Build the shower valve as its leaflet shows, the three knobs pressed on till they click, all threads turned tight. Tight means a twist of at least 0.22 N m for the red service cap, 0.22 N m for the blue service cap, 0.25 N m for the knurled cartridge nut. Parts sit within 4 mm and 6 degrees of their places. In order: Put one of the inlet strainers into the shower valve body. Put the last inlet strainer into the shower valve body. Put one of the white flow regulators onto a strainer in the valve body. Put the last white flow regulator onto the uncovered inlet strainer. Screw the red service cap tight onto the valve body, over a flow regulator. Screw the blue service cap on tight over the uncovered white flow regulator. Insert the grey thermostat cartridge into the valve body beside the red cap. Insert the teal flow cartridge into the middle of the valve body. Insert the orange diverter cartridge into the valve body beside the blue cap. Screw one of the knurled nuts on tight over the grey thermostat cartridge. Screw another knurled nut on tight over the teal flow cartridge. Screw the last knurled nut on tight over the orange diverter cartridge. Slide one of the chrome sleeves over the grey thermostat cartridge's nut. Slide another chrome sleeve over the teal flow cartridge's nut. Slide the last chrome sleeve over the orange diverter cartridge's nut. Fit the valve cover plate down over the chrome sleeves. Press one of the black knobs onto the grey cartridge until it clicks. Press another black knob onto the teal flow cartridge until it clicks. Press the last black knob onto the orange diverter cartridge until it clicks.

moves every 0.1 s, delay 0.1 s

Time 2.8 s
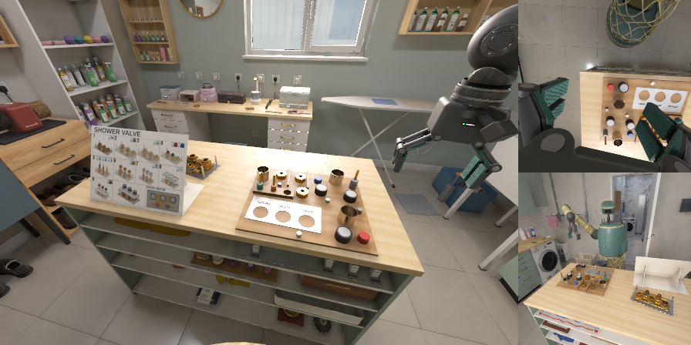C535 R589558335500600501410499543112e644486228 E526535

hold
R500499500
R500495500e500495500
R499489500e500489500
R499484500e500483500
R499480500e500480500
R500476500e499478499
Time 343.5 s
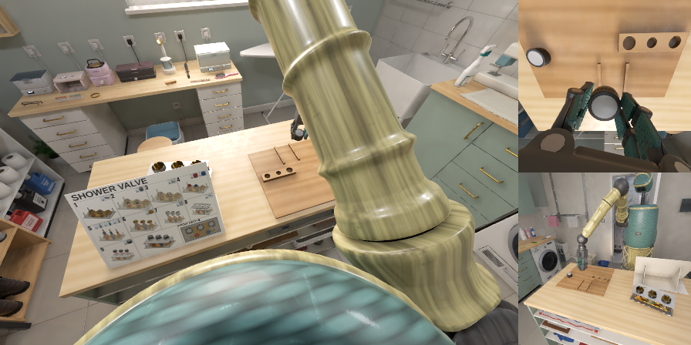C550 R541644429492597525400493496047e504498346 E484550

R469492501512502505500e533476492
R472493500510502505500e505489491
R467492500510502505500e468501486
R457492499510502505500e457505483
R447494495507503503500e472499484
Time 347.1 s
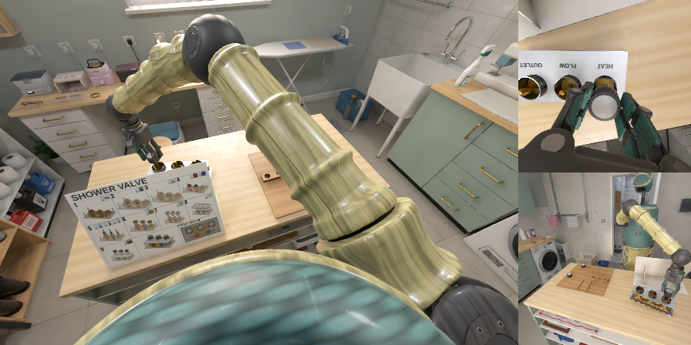C550 R383649395500600500402500519047e480534352 E484550

R500509499e501507503
R501509500
R500510500
hold
R500502500
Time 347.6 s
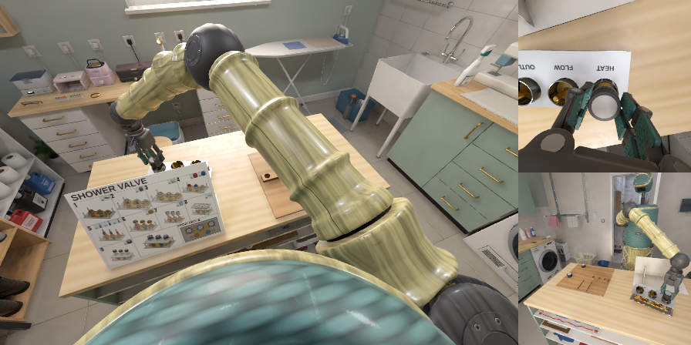C550 R383655395500600500402500519047e479537353 E484550

hold
hold
R500506499
R499511499
R499513499
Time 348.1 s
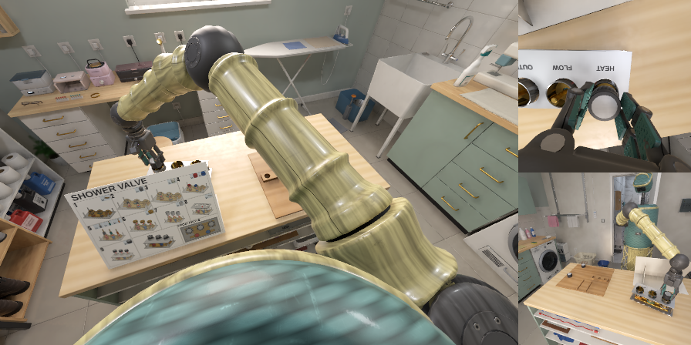C550 R383656394500600500402500519047e479538353 E484550

R500510500
R500512500
R500515500
R500515500
hold
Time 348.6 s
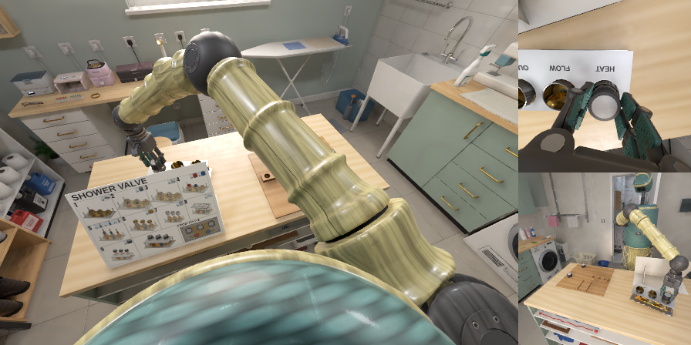C550 R383658395500600500402500520047e478540353 E484550

hold
R500511500
R500506500
R500501500
R500498500
R500497500
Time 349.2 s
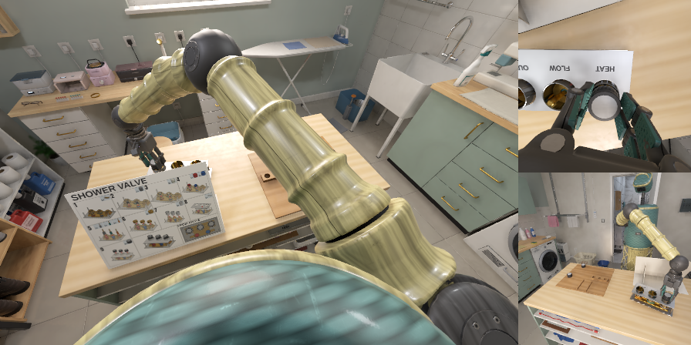C550 R383658395500600500402500519047e478539352 E484550

hold
hold
R500497500500500500514
hold
hold
R500500499
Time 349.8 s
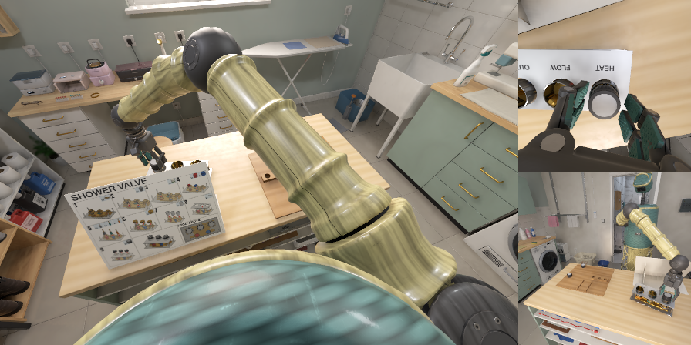C550 R383657395500600501402500520062e478538352 E484550

hold
hold
hold
R503489500
R508480501e512485503
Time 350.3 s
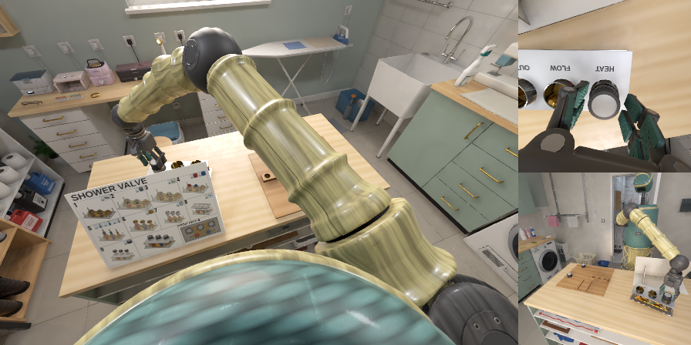C550 R383657394500600500402500519062e478538352 E484550

R522475504
R537478506499500500505
R554483510
R564490511e549469513
R568495511e552474514
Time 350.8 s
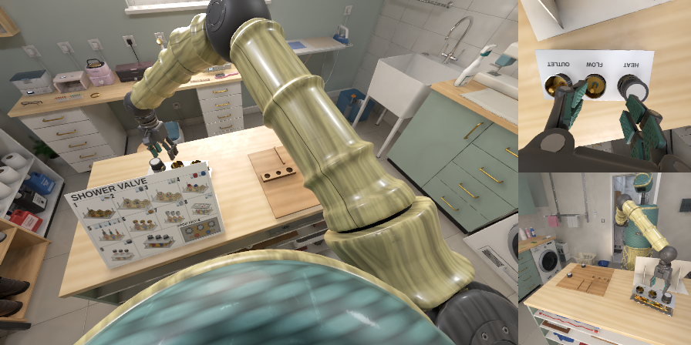C550 R402646398500600500402500519067e491525355 E484550

R569499511e551478512
R569500512e550480509
R568500511e550483508
R569500511e550484506
R569500511e550487505
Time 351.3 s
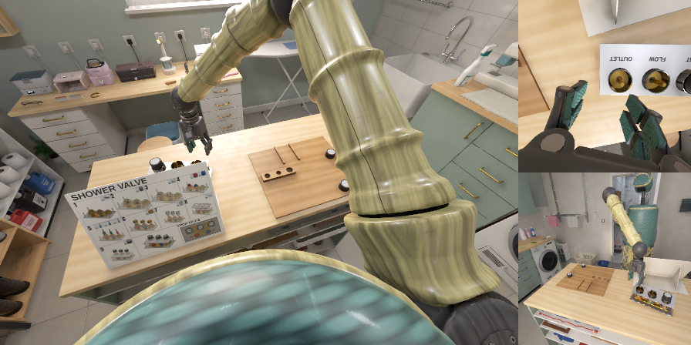C550 R438645405500600500402500519067e519512361 E484550

R569500511e550489503
R568500511e550491502
R568500511e551492500
R568500511e551494498
R568500511e551496497
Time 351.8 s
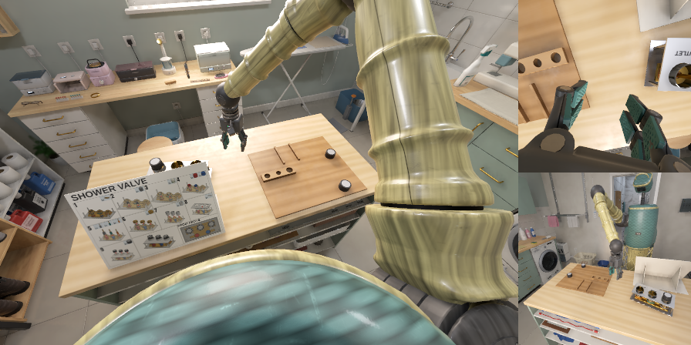C550 R475645412500600500402500519067e547506363 E484550

R568499511
R568500511
R567500511e551501492
R567500511499500500500e552505492
R568500511e551505489
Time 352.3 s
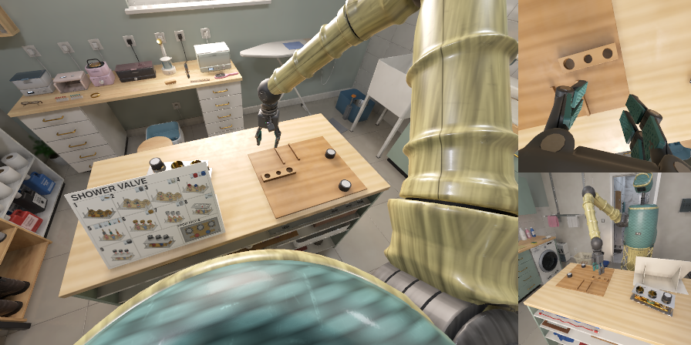C550 R511645419500600500402500519067e575505361 E484550

R568500511e549505488
R567500510e547507487
R566499511e545508485
R567500511e544510484
R567500511e542511484
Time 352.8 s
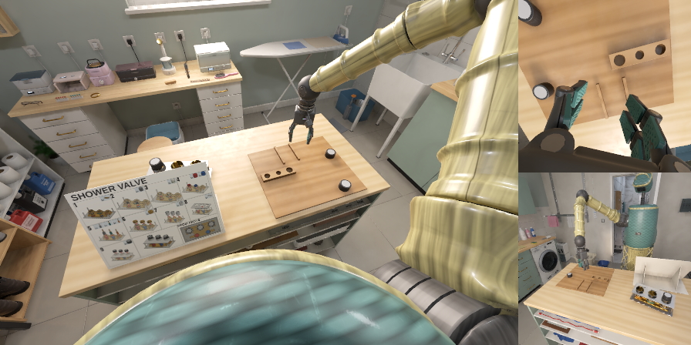C550 R548645426499600500402500519067e602508354 E484550

R567502511e540513484
R565509510e536517487
R560516510e530521491
R549527509
R536536506
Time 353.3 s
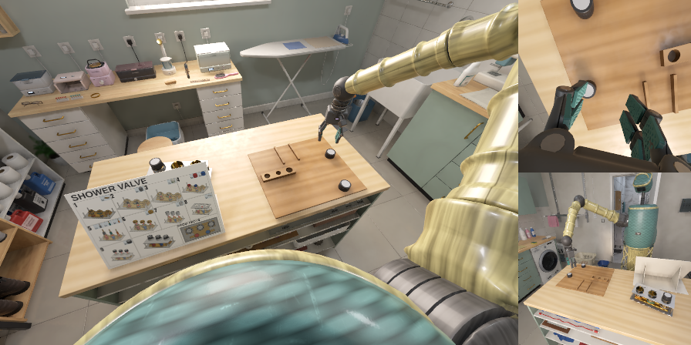C550 R582650432499600500402500519067e623517347 E484550

R521538503
R509534502e499520511
R502525501
R500517500
R499508499
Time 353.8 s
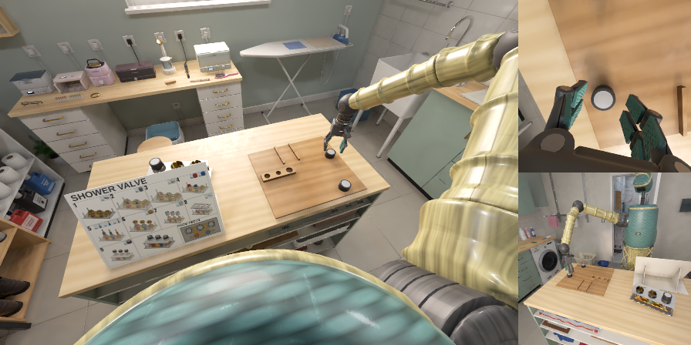C550 R591668434500600500402500519067e625529351 E484550

hold
hold
hold
hold
R498499500
hold
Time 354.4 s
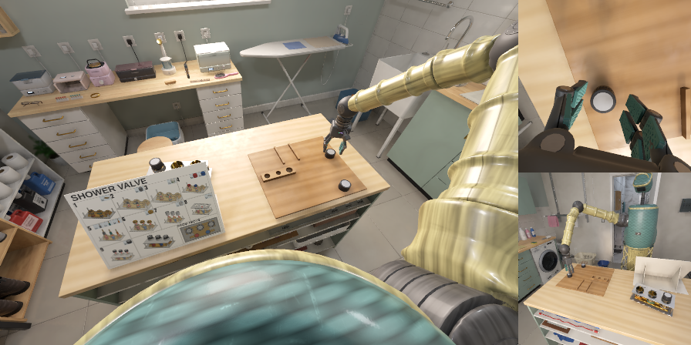C550 R591669434500600500402500519067e625530352 E484550

hold
hold
hold
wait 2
R501509504
R502519508
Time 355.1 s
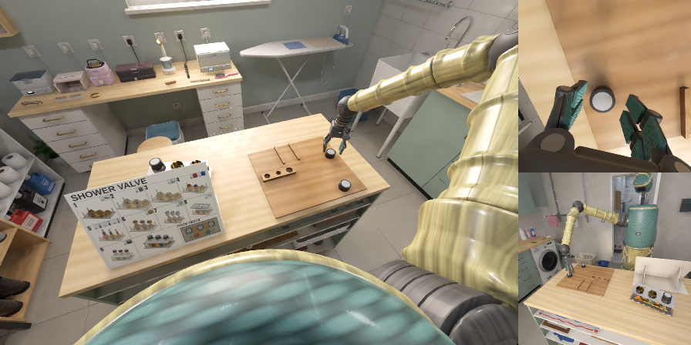C550 R590669434500600500402500519067e625530352 E484550

R502522507
R501518502
R500510499
hold
hold
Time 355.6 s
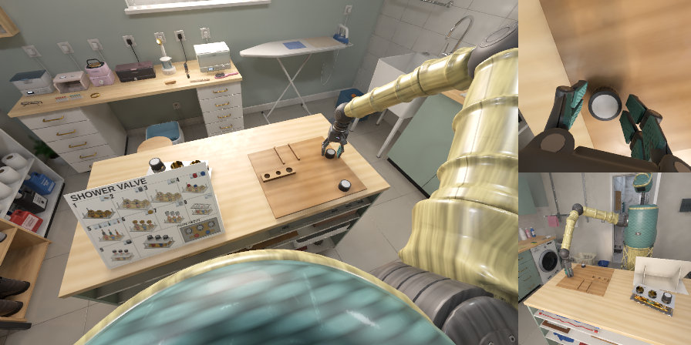C550 R591679436500600500402500519067e622536356 E484550

R499499500500500500473
hold
hold
hold
R499499499
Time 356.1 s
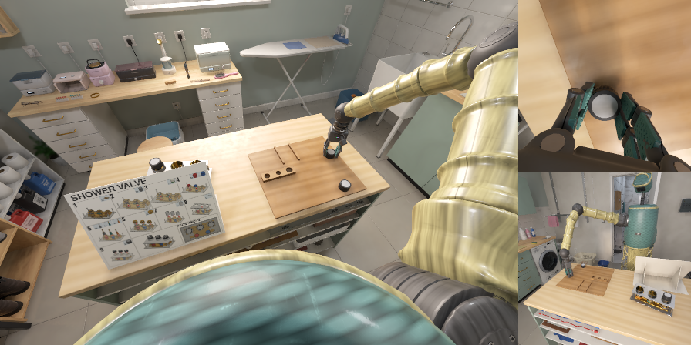C550 R591678436500600500402500519047e622536356 E484550

hold
hold
R499499499500500500490
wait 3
R500499499
hold
hold
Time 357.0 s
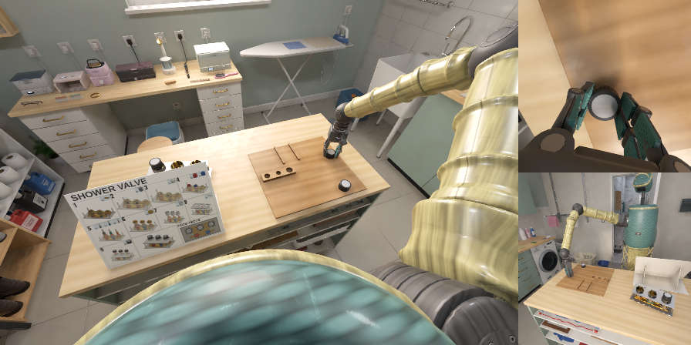C550 R591678436500600500402500519046e622536356 E484550

hold
R491494498e500497499
R481489496
R467486494
R454486492e477482507
R443486490e470481510
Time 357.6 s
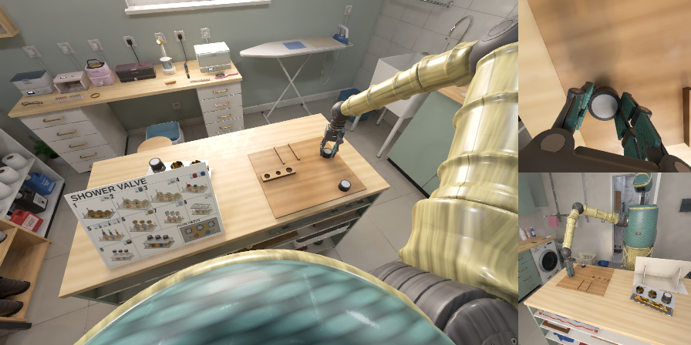C550 R583675434500600500402500519046e619532356 E484550

R437487487e466481511
R435488487e462482512
R435489487e461484511
R435489488e460484510
R435488488e458486510
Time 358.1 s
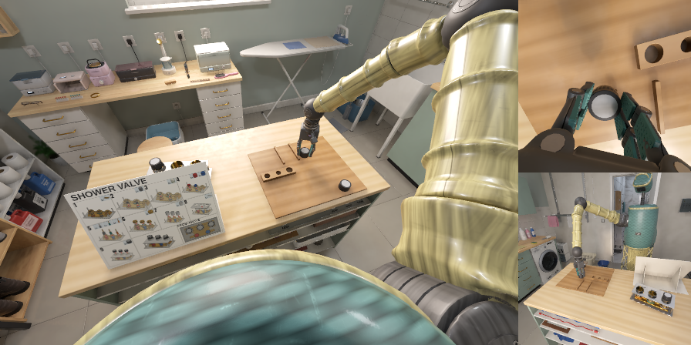C550 R551669427500600500402500519046e600522362 E484550

R434488487500500500500e457487509
R435489487e456488507
R435489488e456490506
R435489488e456492504
R435489488e455492503
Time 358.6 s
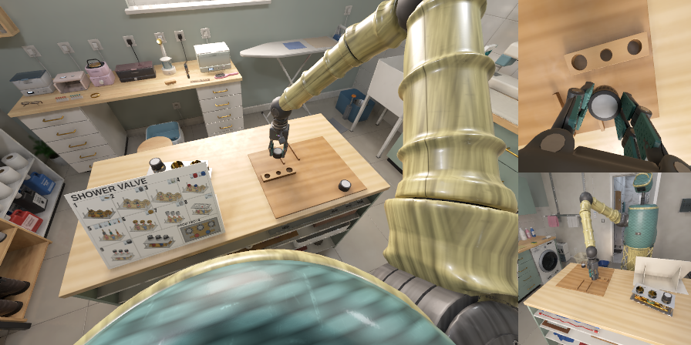C550 R516663420501600500402501519046e576515366 E484550

R435489487e455494502
R435489487e455495501
R435489488e456497499
R435489488e456498498
R435490488e456500497
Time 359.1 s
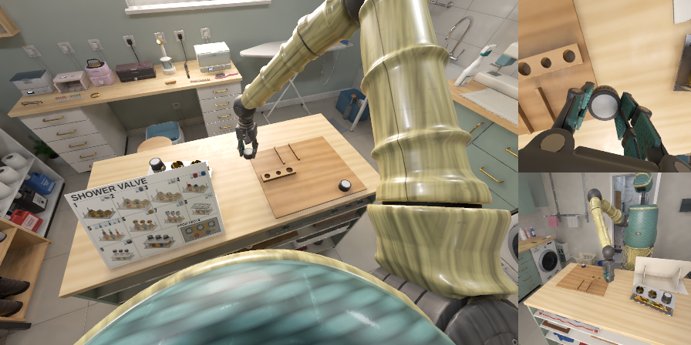C550 R482657413501600499402501519046e550512367 E484550

R435489488501500501500e456501496
R435489487e457502495
R435488487e456504494
R435489488e456506493
R435490488e456508492
